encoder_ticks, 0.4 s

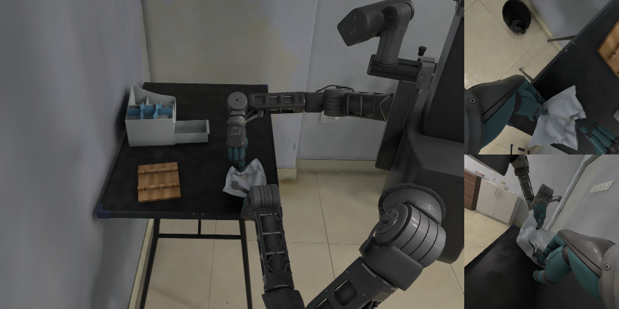R joints 58 41 -61 67 123 -87 -81, 534 -189 805, -23 30 -93, -16 93 34, 12, tips 15 28 124, 15 66 125, 6 43 74, -10 40 66. L joints 28 31 -49 122 45 -72 161, 451 -35 826, 27 -93 -26, -13 -30 94, 0, tips 18 -46 125, 22 -58 128, 5 -38 121, -13 -47 122. Torso joints 234. Base. Camera 175 897 1737, 27 -74 -61, -94 -35 2
2711,2509,1352,2807,3451,1059,1127,12,15,28,124,15,66,125,6,43,74,-10,40,66,2367,2402,1493,3436,2558,1224,3883,0,18,-46,125,22,-58,128,5,-38,121,-13,-47,122,234,0,0,2048

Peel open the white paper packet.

2790,2461,1277,2790,3358,1000,1162,12,15,28,124,15,65,125,6,43,74,-10,40,67,2367,2402,1492,3435,2557,1225,3882,0,22,-91,95,18,-21,109,6,-34,118,-13,-47,122,235,0,0,2048
